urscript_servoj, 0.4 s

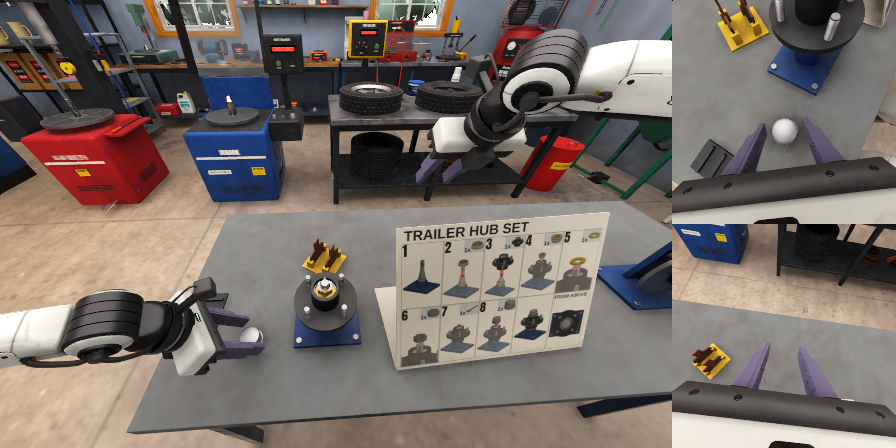R joints 124 49 -113 106 -98 67 58, 583 -241 1081, 57 0 -82, 0 -100 0, 50. L joints 82 70 -110 136 -123 48 23, 358 174 838, 28 -36 -89, -79 -62 0, 64. Torso joints 362. Base. Camera 154 -4 1337, 74 -3 -67, -5 -100 0
servoj([2.1606, 0.8623, -1.9802, 1.8489, -1.7086, 1.1663, 1.0136]) # right
rq_move(155) # right
servoj([1.4277, 1.2300, -1.9208, 2.3756, -2.1506, 0.8325, 0.4025]) # left
rq_move(128) # left
set_torso([0.362])
set_base([0.000, 0.000, 0.0000])

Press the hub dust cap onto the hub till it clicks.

servoj([2.1616, 0.8621, -1.9792, 1.8476, -1.7067, 1.1672, 1.0120]) # right
servoj([1.4105, 1.2152, -1.9420, 2.3562, -2.1925, 0.8081, 0.4216]) # left
set_base([0.000, 0.000, 0.0004])
